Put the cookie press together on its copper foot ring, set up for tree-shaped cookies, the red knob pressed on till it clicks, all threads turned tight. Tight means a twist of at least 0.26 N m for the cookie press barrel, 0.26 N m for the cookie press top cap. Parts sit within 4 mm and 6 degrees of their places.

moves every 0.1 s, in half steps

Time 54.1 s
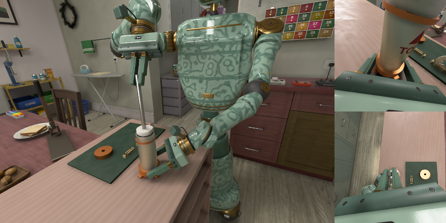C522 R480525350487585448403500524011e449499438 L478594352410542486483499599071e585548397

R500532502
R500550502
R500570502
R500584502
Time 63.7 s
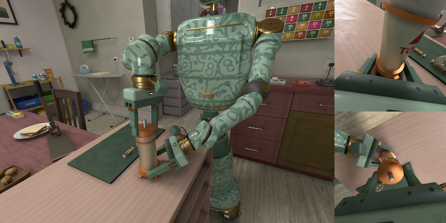C522 R480561353492599492435488425065e465512427 L478594352410542486483499599071e584548397

R497500495500506498500
R497500497501506498500
R498500499505508495500
R500502500506510492500
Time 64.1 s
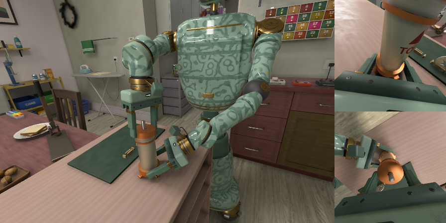C522 R480561352494600494431492428065e466511426 L478594351411543486483498599071e584547397

R500504502506510492500
R501504504507508494500
R503504503507506494500
R502504501505504497500
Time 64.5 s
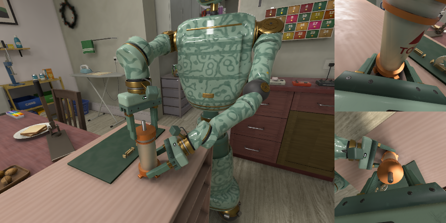C522 R480562352499600499426499432065e469510424 L478594352411542486483498599071e584548397

hold
R500504502501502498500
hold
hold
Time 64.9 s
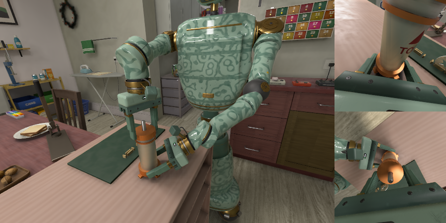C522 R480562352499600500425499434065e469510424 L478594352411543486483498599071e584548397

R500504502501524498500
R500504502501550498500
R502504501501582498500
R502504501501604498500 L500498500499500502500
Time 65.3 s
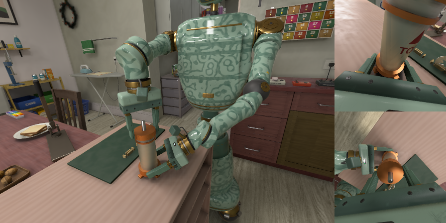C522 R480562352499600500408499461065e469510424 L478594352411543486484498599071e584547397

R502504501500616498500
R502504501500618498500e492490502
R500504502500620498500 L500498502
R500504500500620498500
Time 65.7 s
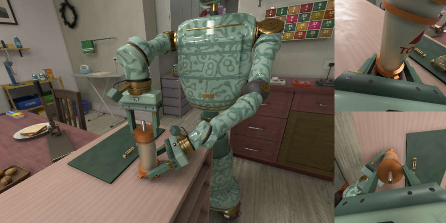C522 R480562352499600500410499543065e469508424 L478594352410542486484499599071e584548397

R502504500498620499500
R502504500498620499500
R500504500498618499500
R500504500496618499500
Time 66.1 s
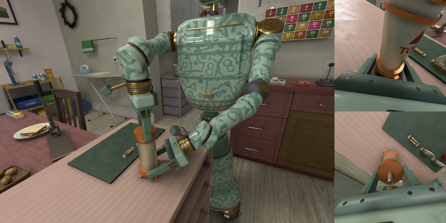C522 R480563353499600501473499596065e469506424 L478594352410542485483499599071e585548397

R500504500496620501500e490486502
R500504500496620501500
R500502500496620501500
R500502500498620500500
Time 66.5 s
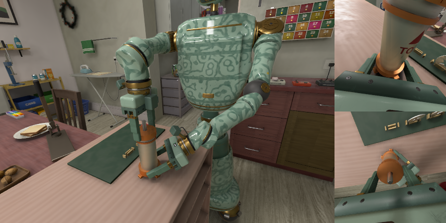C522 R480563353500600501555499584065e468504424 L478594352410542485483499599071e585548398

R500502498499618502500
R500502498499618502500
R500502500499620502500
R500504500499618502500e498484500
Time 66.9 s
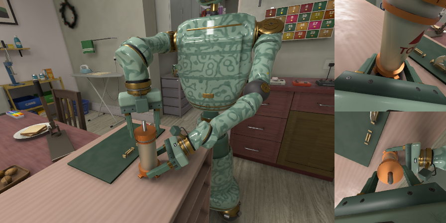C522 R480563352501600501599499513065e468502423 L478594352410542486483499599071e585548397

R500504500499618502500
R500504500499618504500
R500504500501618504500
R500504500500618502500
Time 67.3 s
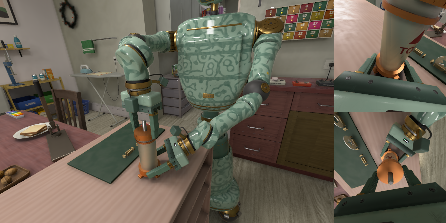C522 R480563352500600500575500434065e468499423 L478594352410542486483498599071e585548398

R500504502500618502500
R500504502500618502500e505482497
R500504502500618500500
R500504502502616500500
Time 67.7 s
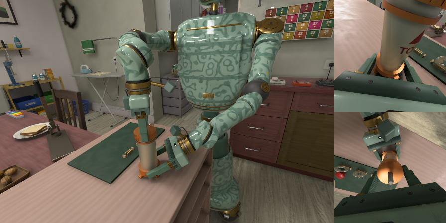C522 R480563352500600500500500400065e468495423 L478594352410542486484498599071e584548398

R500504502502600500500
R502504501502584500500
R502504501500558500500
R502504501502534500519
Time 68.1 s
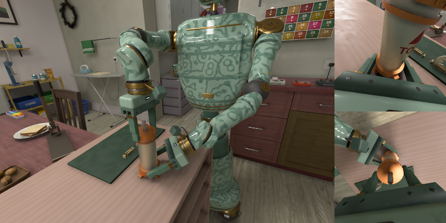C522 R480563352500600500442500418065e469494423 L478594352410542486483498599071e584548398

R500502502501516498500
hold
hold
R502498501500494500500
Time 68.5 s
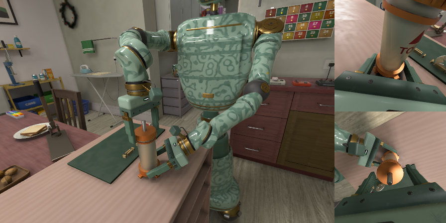C522 R480563352501600501437501423084e469494423 L478594352410542486484499599071e585548398

R502498501500476500500
R502498501500450500500
R500498502500418500500e500502500
R500498502500396500500
